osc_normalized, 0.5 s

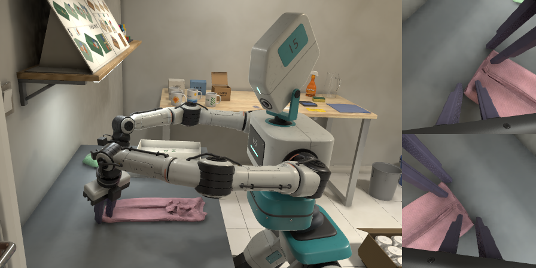R 639 8 18, 16 33 -93, 72 -68 -12, 29. L 639 112 18, 17 -34 -93, -72 -69 12, 29. Base. Camera 451 1064 632, -10 -94 -33, -99 9 5

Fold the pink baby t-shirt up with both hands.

[-0.001, 0.003, 0.000, 0.000, 0.000, 0.000, 0.70, -0.003, -0.005, -0.005, 0.008, 0.000, 0.007, 0.74, 0.000, 0.000, 0.000]
